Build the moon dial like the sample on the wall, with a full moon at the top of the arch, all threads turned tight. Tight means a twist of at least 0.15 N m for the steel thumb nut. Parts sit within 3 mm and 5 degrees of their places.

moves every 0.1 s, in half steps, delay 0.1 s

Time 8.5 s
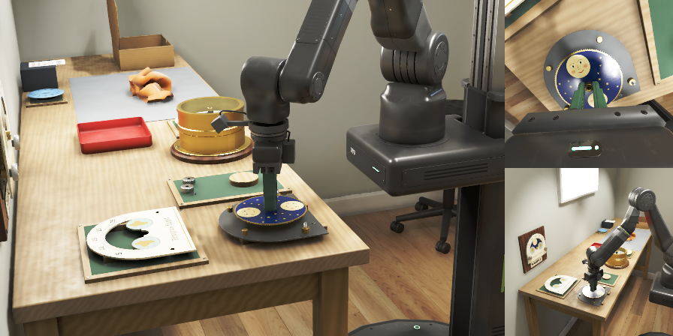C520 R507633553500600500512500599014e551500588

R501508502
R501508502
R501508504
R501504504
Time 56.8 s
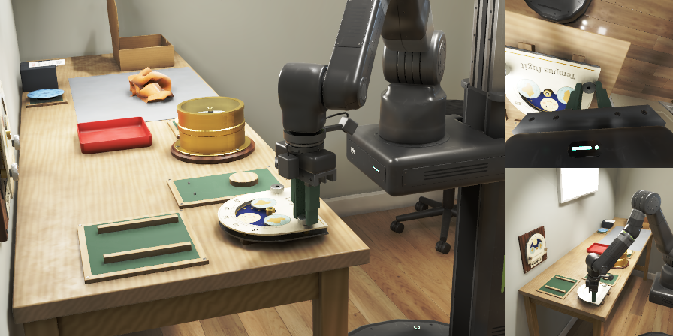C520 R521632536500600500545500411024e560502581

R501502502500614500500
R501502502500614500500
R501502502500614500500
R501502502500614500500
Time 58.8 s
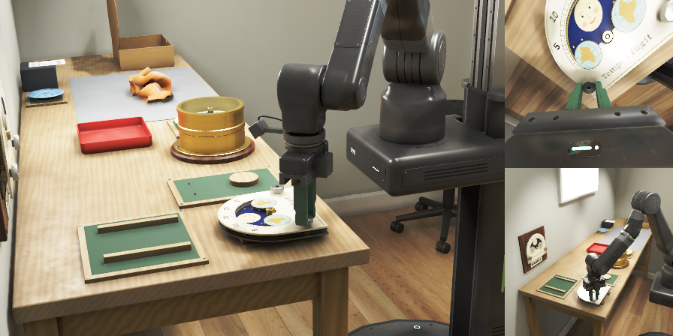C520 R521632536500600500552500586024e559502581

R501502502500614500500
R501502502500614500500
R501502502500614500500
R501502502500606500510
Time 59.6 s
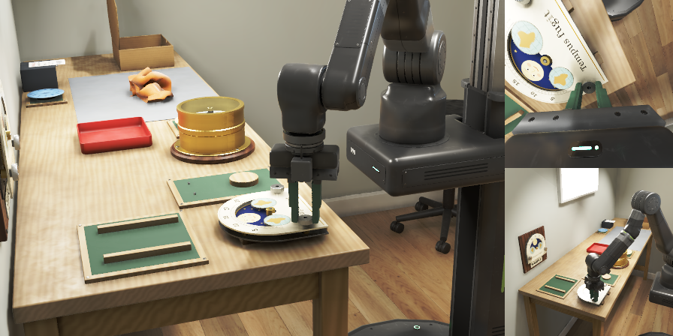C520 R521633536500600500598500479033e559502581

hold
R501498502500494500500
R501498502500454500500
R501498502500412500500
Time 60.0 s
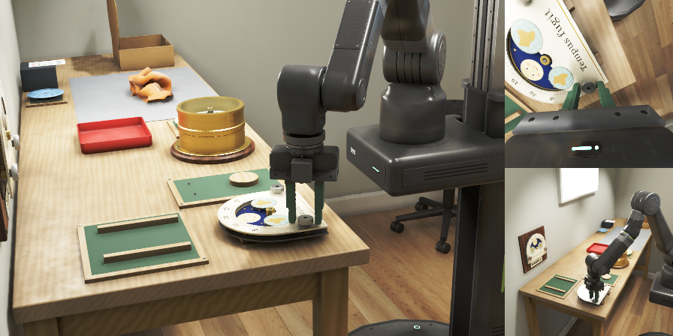C520 R521633536500600500599500484033e559502581

R501498502500392500500
R501498502498388501500
R501498502498386501500
R501498504500388500500
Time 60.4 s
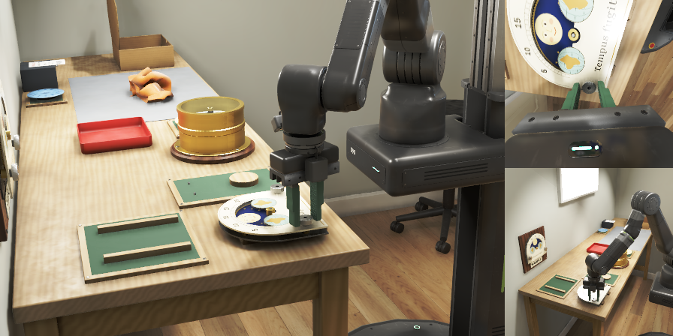C520 R521633536500600500581500559033e559502581

R501500502500388500500
R501500502500388500500
R501498502500386500500
R501498502500386500500
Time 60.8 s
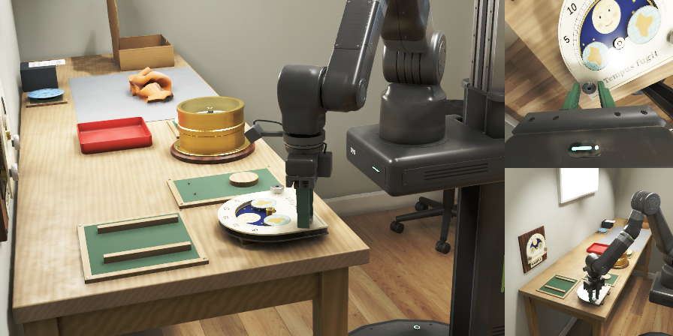C520 R521633536500600500510500599033e559502581

R501498502500388500500
R501498502500388500500
R501498502500388500500
R501498502500388500500
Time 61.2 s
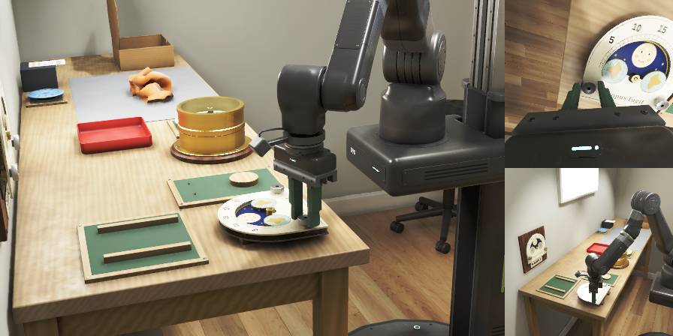C520 R521633536500600500441500581033e559502581

R501500502500386500500
R501500502500386500500
R501498504500388500500
R501498504500388500500
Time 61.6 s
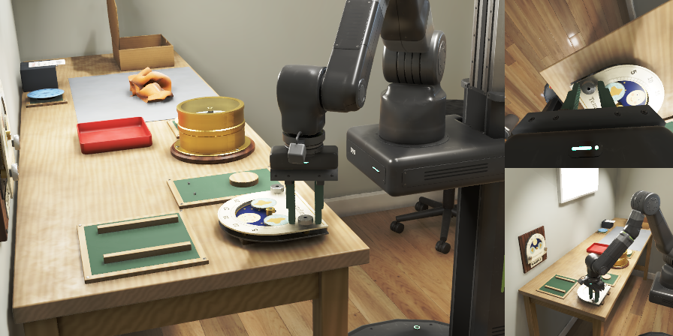C520 R521633536500600500400500500033e559503580

R501498502498388501500
R501498502498388501500
R501498502500386500500
R501498502500386500500
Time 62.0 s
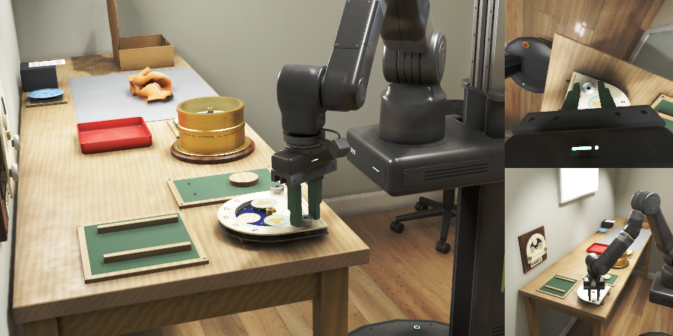C520 R521633536500600500432500426033e559502581

R501500502500388500500
R501498502500388500500
R501498502500388500500
R501498502498388501500
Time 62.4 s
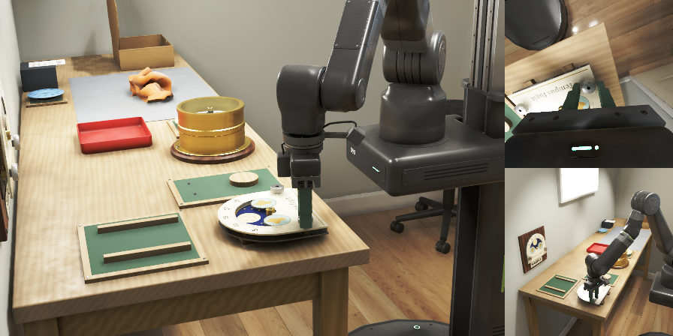C520 R521633536501600500509500400033e559502580

R501498502498386501500
R501498502500394500500
R501500502500434500500
R503500501500476500500
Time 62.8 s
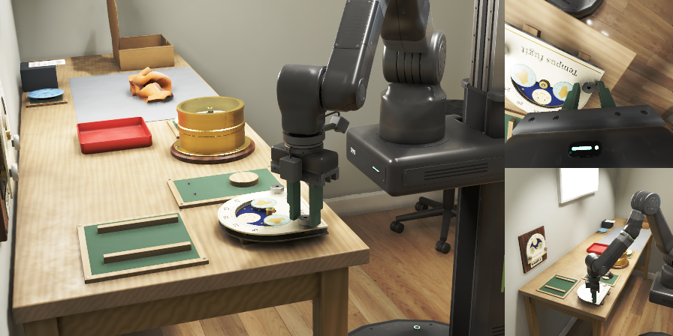C520 R521633536500600500576500435033e559502581

hold
R501498504500500500467
hold
R501498502
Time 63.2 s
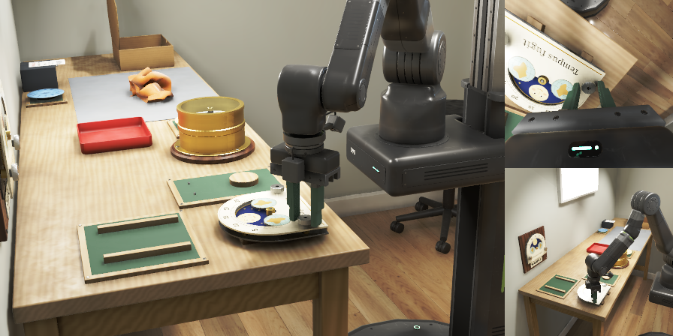C520 R521633536500600500579500439033e559502580

hold
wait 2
R501498502498546501500
R501498502498592501500
R501498502500612500500
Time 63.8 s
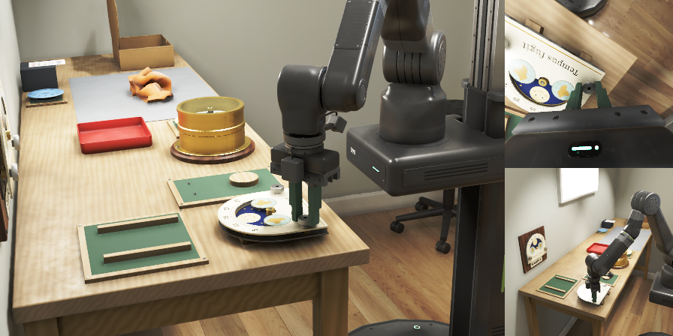C520 R521633536500600500571500429024e559502581

R501498502500612500500
R501498502500612500500
R501498502500614500500
R501498502500614500500
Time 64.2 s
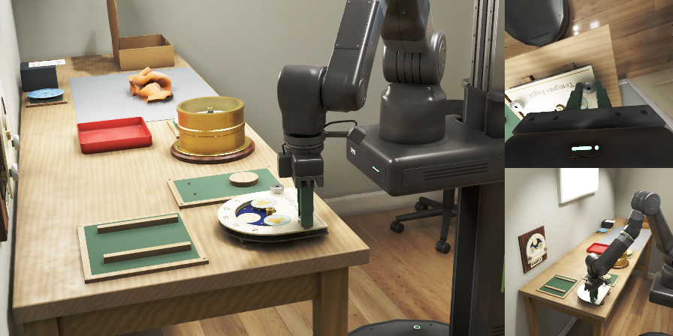C520 R521633536500600500507500400024e559502581

R501498502500612500500
R501498502500612500500
R501498502500614500500
R501498502500614500500
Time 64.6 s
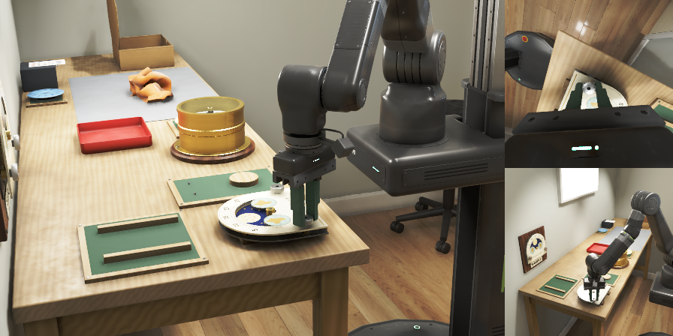C520 R521633536500600500423500436024e559502581

R501498502500612500500
R501498502500612500500
R501498502500614500500
R501498502500614500500
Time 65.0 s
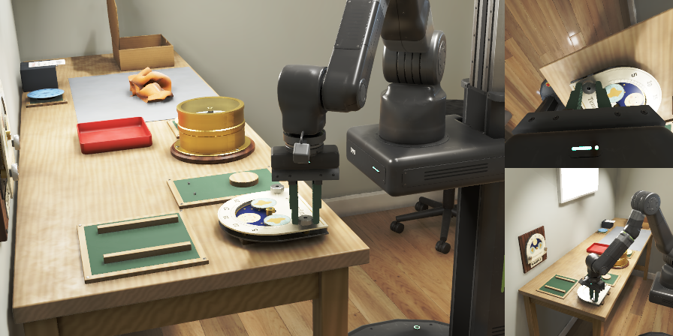C520 R521633536500600500401500514024e559502581

R501498502500612500500
R501498502500612500500
R501498502500614500500
R501498502500614500500
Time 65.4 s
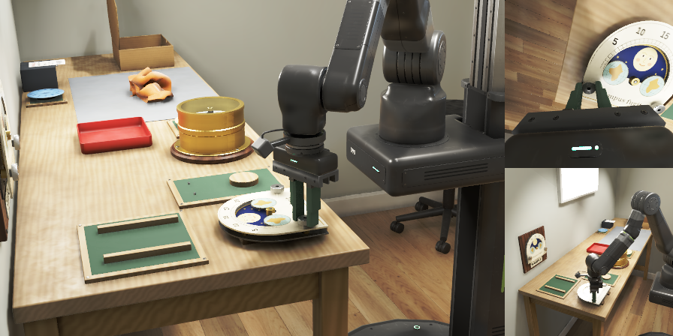C520 R521633536500600500435500576024e559502581

R501498502500612500500
R501498502500612500500
R501498502500612500500
R501498502500614500500
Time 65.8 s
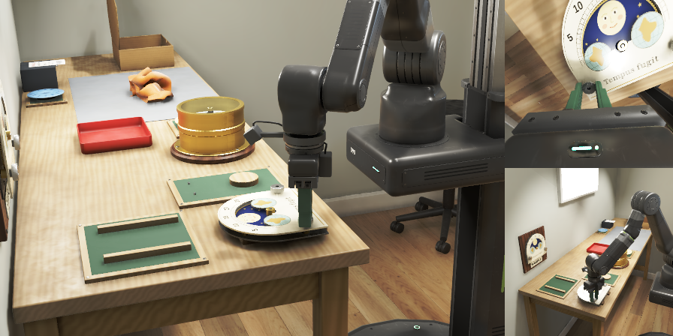C520 R521633536500600500524500597024e559502580

R501498502500614500500
R501500502500612500500
R501500502500612500500
R501500502500614500500
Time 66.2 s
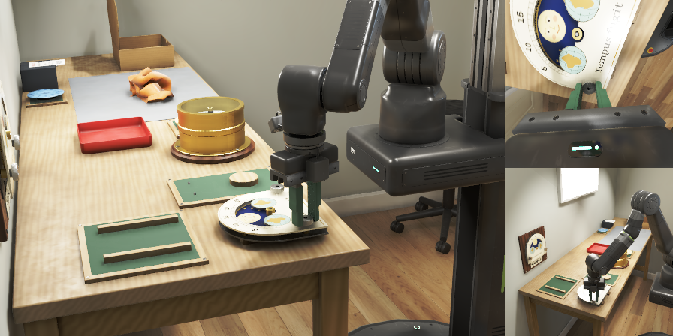C520 R521633536500600500588500548024e559502580

R501500502500606500510
R501500502500566500509
R501498502500524500500
hold
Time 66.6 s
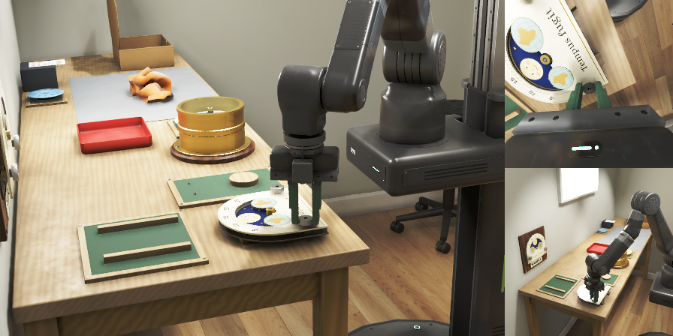C520 R521633536500600500599500483024e559503580

hold
hold
hold
R501500502
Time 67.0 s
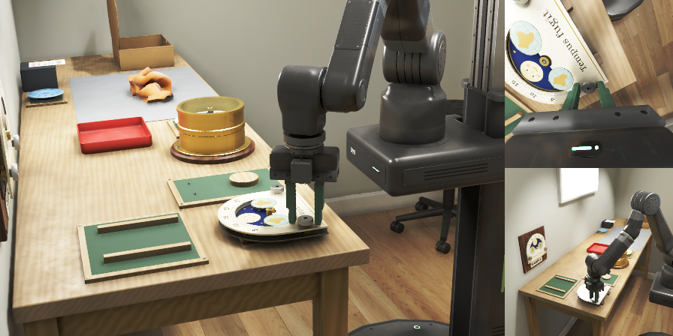C520 R521633536500600500598500479033e559502580

R501500502500492500500
R501498502500454500500
R501498502500412500500
R501498502500392500500
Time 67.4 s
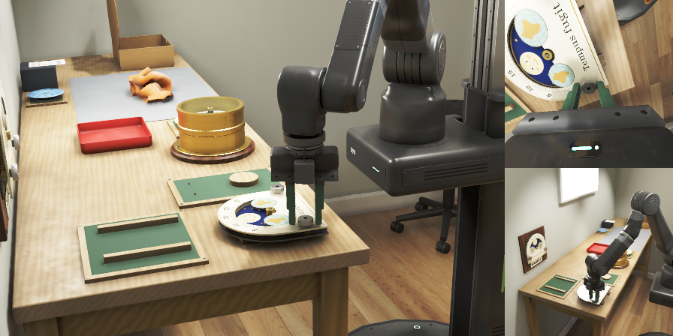C520 R521633536500600500600500501033e559503580

R501498502500388500500
R501498502500388500500
R501498502500388500500
R501498502500388500500
